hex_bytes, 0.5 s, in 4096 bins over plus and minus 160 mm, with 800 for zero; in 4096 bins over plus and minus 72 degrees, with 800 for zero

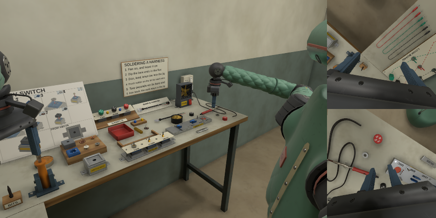R 302 441 1195, 0 100 -1, -22 -1 -98, 33. L -328 273 374, 0 100 0, -31 0 -95, 110. Base. Camera 535, 0 37 93, 100 1 0

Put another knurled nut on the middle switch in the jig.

96F5849EE7F77FE794B217FD805803800800800000800800800
